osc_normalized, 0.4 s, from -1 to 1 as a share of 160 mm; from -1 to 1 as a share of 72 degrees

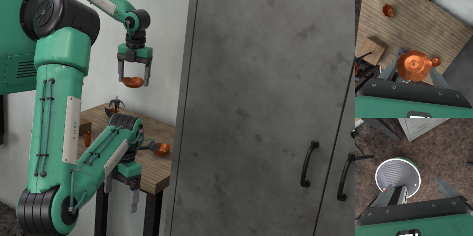R 248 -246 54, 0 0 -100, 0 -100 0, 110. L 553 146 227, 2 -1 -100, 53 -85 1, 83. Camera -494 -1278 819, 62 69 -38, 77 -63 10

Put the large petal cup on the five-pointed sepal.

[0.000, 0.002, 0.000, 0.000, 0.000, 0.000, -1.00, -0.159, 0.125, -0.051, -0.002, -0.001, 0.030, -0.33]
